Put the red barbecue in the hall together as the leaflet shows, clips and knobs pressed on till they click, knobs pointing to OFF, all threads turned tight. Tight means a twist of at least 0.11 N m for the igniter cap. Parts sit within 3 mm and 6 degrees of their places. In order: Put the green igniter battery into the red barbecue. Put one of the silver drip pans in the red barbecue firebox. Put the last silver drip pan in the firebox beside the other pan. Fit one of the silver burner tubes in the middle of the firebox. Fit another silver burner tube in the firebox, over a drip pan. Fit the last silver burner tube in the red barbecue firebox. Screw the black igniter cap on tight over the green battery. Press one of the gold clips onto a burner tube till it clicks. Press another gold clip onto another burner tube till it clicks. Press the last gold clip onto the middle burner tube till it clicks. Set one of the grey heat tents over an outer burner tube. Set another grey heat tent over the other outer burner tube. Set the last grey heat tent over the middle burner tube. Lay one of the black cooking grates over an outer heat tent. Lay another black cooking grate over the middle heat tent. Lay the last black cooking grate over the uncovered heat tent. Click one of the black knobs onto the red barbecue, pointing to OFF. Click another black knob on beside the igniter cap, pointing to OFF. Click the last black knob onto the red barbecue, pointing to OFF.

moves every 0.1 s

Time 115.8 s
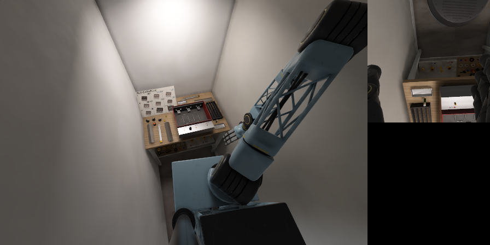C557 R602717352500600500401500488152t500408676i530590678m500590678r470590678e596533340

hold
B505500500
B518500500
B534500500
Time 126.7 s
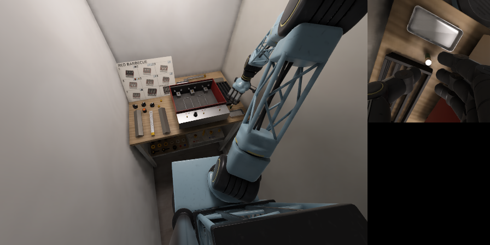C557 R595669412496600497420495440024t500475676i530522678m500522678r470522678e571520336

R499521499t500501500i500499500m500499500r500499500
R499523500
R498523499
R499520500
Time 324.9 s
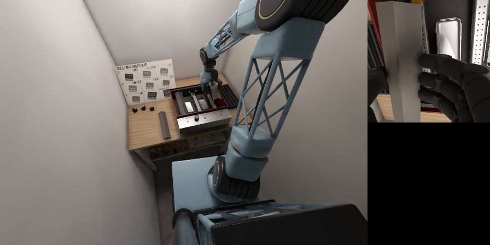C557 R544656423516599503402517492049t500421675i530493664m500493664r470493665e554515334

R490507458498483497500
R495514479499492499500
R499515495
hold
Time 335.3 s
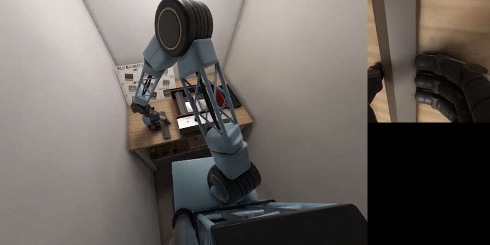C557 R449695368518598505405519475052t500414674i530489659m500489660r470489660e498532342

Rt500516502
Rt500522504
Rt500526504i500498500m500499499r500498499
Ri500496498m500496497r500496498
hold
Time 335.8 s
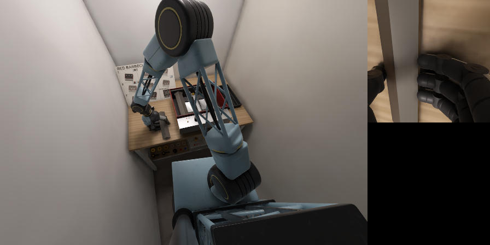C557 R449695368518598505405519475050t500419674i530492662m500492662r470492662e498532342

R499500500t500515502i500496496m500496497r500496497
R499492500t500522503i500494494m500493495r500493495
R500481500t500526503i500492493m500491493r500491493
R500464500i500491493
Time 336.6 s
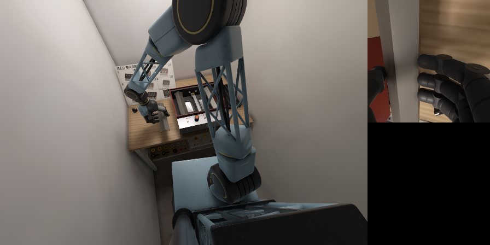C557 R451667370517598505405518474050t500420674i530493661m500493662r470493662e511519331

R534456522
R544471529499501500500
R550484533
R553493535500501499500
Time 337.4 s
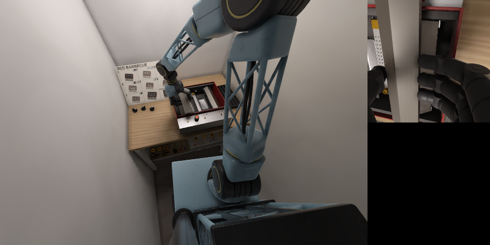C558 R492656396518598504405518476050t500420674i530493661m500493662r470493662e533511326

R552500534
R548501531
R541504526
R525510516
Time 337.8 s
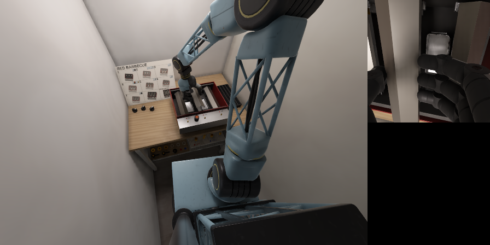C557 R510658408518598504405518476050t500420674i530493661m500493662r470493662e541513330

R511514507
R501510501
hold
hold
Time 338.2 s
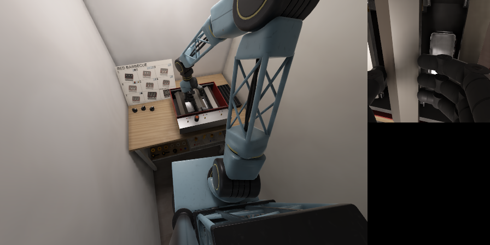C558 R511661409518598504405519476050t500420674i530493661m500493662r470493662e542514333

R500499500
hold
R502501500
R503502500e504501502
R503503500
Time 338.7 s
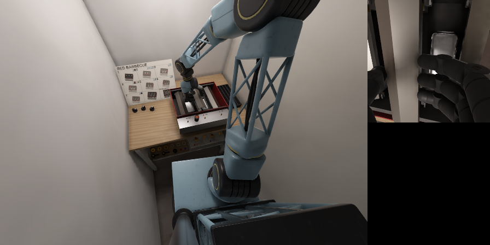C557 R512662409518598505405519476050t500420674i530493661m500493662r470493662e542515333

R501504500
R500505500
R499505500
R500505500
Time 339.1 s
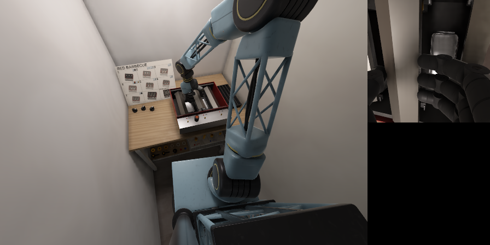C558 R512664409518598505405519476050t500420674i530493661m500493662r470493662e542516335

R500505499
R500506499
R500506500
R500506500
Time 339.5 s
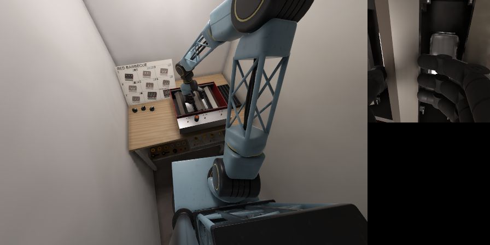C558 R512667409518598505405519476050t500420674i530493661m500493662r470493662e542516336

R500505500
R500505499
R500505500
R500505500
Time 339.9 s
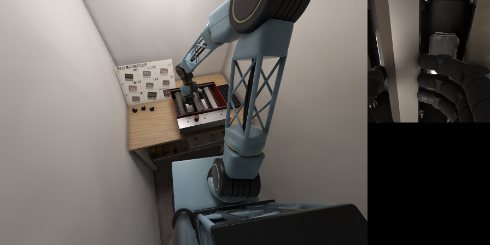C558 R512669409518598505405519476050t500420674i530493661m500493662r470493662e542518338

R501505500
R501505500
R500505500
R500505500
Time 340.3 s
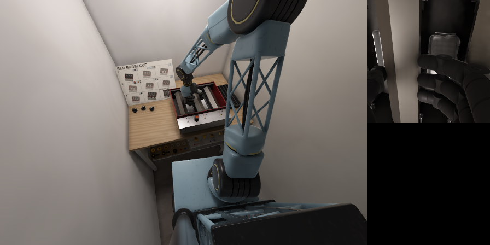C558 R512672409518598505405519476050t500420674i530493661m500493662r470493662e541519339

R500505500
R500505500
R499505500
hold
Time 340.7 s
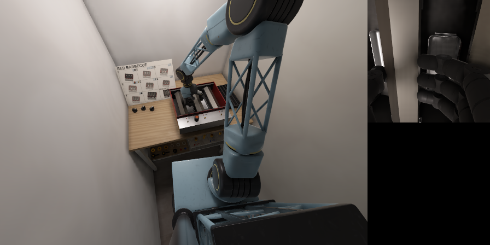C557 R512674409518598505405519476050t500419674i530492661m500492661r470492661e541520341

R500499500
hold
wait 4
Rt500500501i500502503m500502503r500502503
Rt500497501i500504504m500504504r500504504
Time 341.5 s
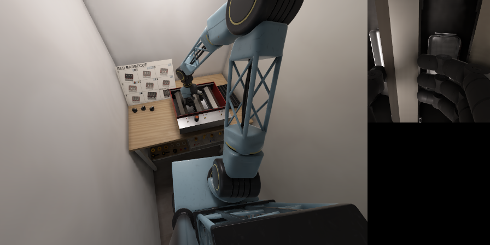C558 R512673409518598505405519476050t500419674i530493661m500493662r470492662e541519341

Rt500498501i500504504m500504504r500504504
Rt500498501i500504503m500504503r500504503
Rt500495500i500500499m500500499r500500499
Rt500493499i500498498m500498498r500498498
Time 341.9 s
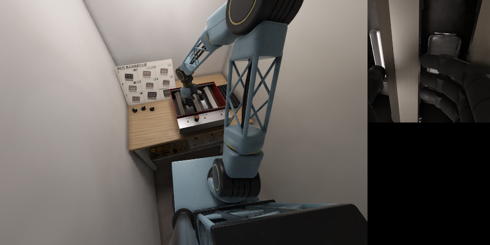C558 R512673409518598505405519476058t500415675i530497665m500497665r470496665e541519341

Rt500496499i500498499m500498499r500498499
Rt500500501
Rt500502501i500499501m500499501r500499501
Rt500503501
hold
Ri500500501
R500499500
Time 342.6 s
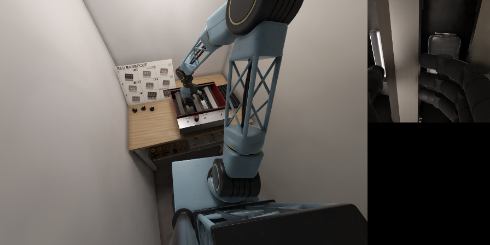C557 R512673409518598505405519476057t500414675i530494665m500494665r470494665e541519341

R500491500
R500480500t500501500
R501464500501501501500
R506455500501502501500
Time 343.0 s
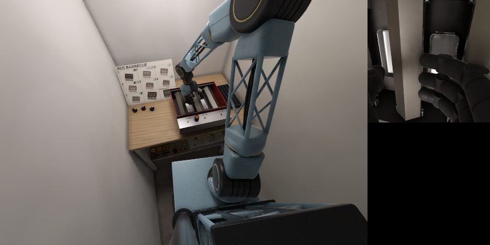C558 R512666409518598505405519477056t500415675i530495666m500494665r470494665e542516335

R524457503502507503500
R543468506503512506500
R559483509505518509500
R564494509506522511500
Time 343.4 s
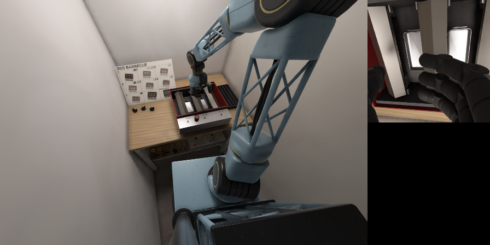C558 R527652411511599508401512493056t500415675i530495666m500494665r470494665e550509323

R564500509506524513500
R562501509505526514500e527498489
R563500509504527514500e521499492
R564500509504527515500e515500497
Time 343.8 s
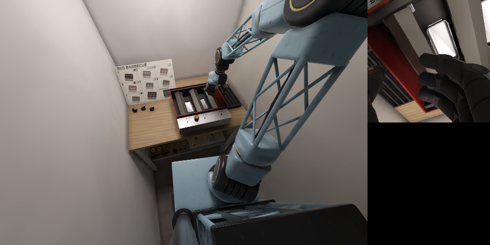C557 R553652415496599514405492529056t500415675i530495666m500494665r470494665e560508318

R565501509503526515500e517503502
R565503509502524515500e527507506
R561512509501521513500e537513511
R556525508500517511500e542519517
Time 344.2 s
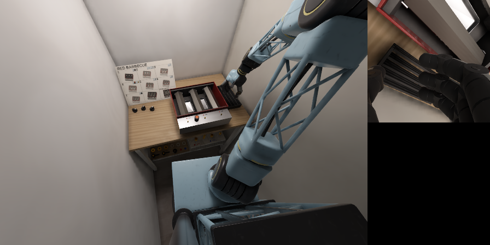C558 R576653419483597520421475556056t500415675i530495665m500494665r470494665e571511321

R539538506500511507500
R521547503500506504500
R506543501
R500533500
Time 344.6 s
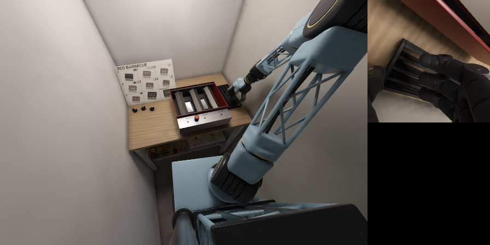C558 R590671421476595522433468567056t500415675i530495665m500494665r470494665e584520330

R498518500
R498507499
hold
hold
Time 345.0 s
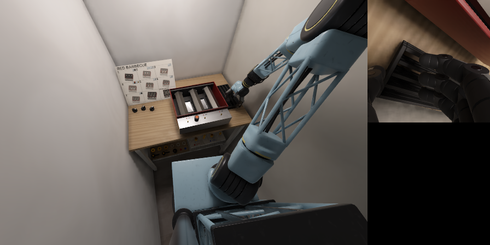C558 R590675421477595522433468567056t500415675i530495665m500494665r470494665e586522332

R500508501
R500515502501500500500
R500519502
R500515501
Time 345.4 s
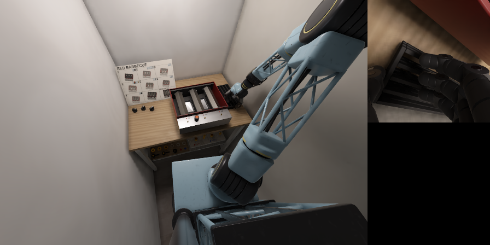C558 R590680421477595523433467566056t500415675i530495665m500494665r470494665e588525334

R499509503
R498504507
R497500510
R496499513t500498501
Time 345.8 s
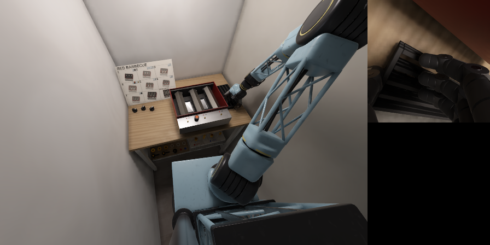C557 R589683423477595523433468567059t500412674i530495665m500494665r470494665e589527337

R495500518t500501503
R494500522t500506505
R493501525t500513507
R492501526t500520508
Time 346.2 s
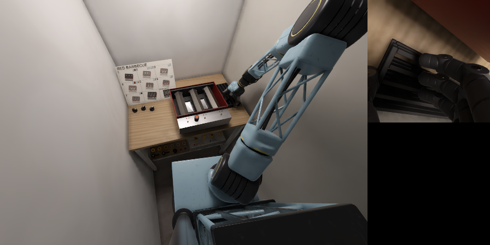C557 R587682430478595522433469568067t500404673i530495665m500494665r470494665e586529342

R491501528t500522507
R491502528t500515504
R491502528t500508501
R491501527t500502498
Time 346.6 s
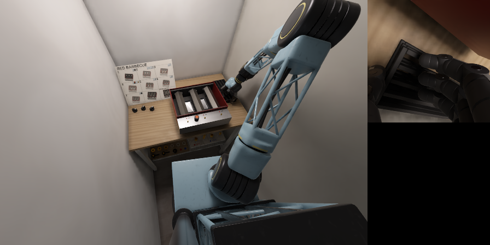C557 R584682440478595522433469567056t500414677i530495665m500494665r470494665e584533348

R492501527t500499496
R492501526t500500497e495510513
R493501524
R493500522t500508504
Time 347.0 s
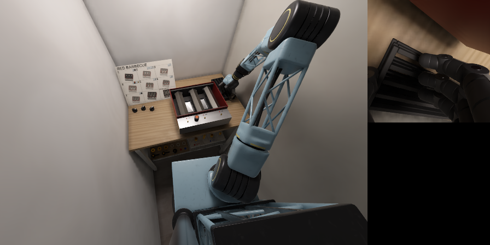C557 R582683450478595522433469567065t500406670i530495665m500494665r470494665e581537353

R495500518t500510507
R495500515
R495501513t500510507
R496501510t500512507
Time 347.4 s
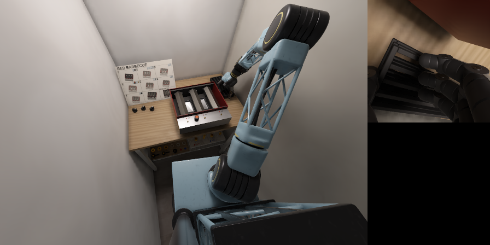C557 R581682455478595522433469568065t500406673i530495665m500494665r470494665e579539356

R498498504t500517508
R499496500502498501500t500524508
R498495501500498499500t500523506
R497494506497499496500t500514503
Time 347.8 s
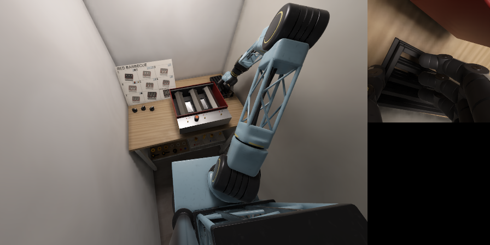C557 R581681455479595521433470568054t500417678i530495665m500494665r470494665e577538356

R496492511494499493500t500504498
R498490512491499491500t500495495
R499489513490499490500t500491494
R498491512490500489500t500487495
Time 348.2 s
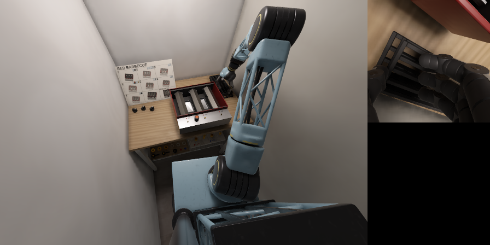C557 R580677459489599510430485569052t500418675i530495665m500494665r470494665e566541361

R499492510491500490500t500494499
R499493507493500492500t500500502
R499496504
hold
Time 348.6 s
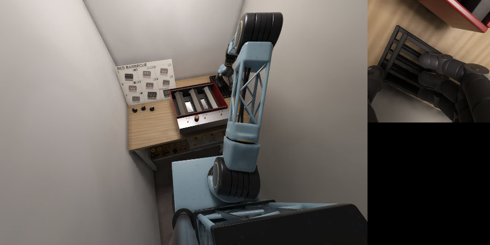C558 R580675462499600501429499570058t500412674i530495666m500494665r470494665e558545366

hold
hold
Ri500501500m500501501r500501501
Rt500499500i500517510m500512508r500515508
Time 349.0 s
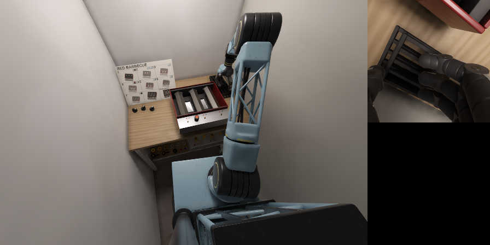C558 R580675462500600500429500570057t500414676i530495666m500495666r470495666e558545366

Rt500496501i500555519m500539518r500558520
Rt500495501i500601506m500568517r500605506
Rt500497501i500598490m500572506r500607485
Rt500496500i500577472m500560495r500573474
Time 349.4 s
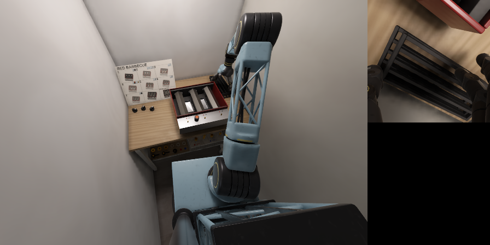C558 R580675462500600500429500570134t500409676i530598675m500566684r470603673e558545366

Rt500496499
Rr500511491
Rt500499499r500505496
Rt500502500m500499499r500505496
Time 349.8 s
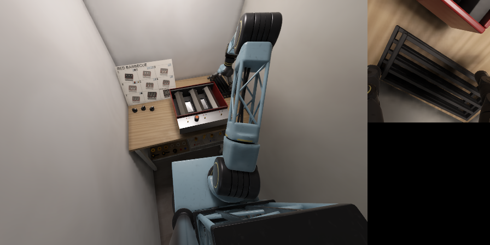C558 R580675462500600500429500570152t500407676i530624658m500590678r470620661e558545366

R500498500t500506500m500495500
R500496500t500508500m500492500
R500495500t500510500m500491500
R500495500t500510500m500490500
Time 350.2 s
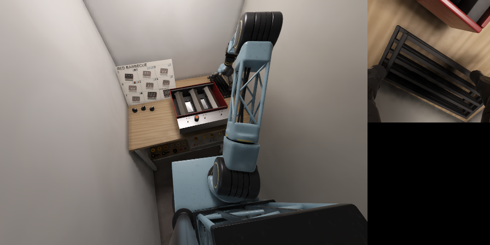C557 R580673462500600501429500570139t500417676i530624657m500580678r470623659e558544366

R500496500t500509500m500490500
R500495500t500508500m500490500
R501495500500499500500t500506500m500489500
R501495501500498500500t500506500m500489500
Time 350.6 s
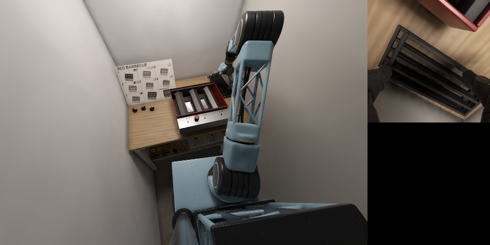C557 R580671462500600501428500570117t500426677i530624657m500567678r470623659e558543365

R501495502499496500500t500507499m500489499
R500493503499495500500t500508499m500489499
R500493503500494500500t500508499m500489500
R501493503500493500500t500508500m500489501
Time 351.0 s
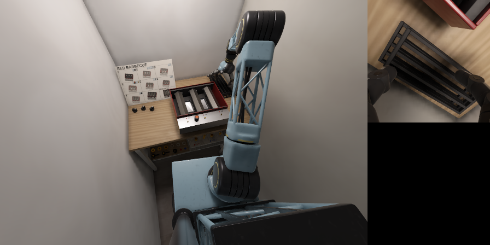C558 R580669463500600500423500564095t500435676i530624657m500553678r470623659e558543365

R501493503500493500500t500509500m500489496
R501493504500494500500t500509500m500488490
R501493504500493500500t500510500m500489486
R502495504500492500500t500509500m500490487
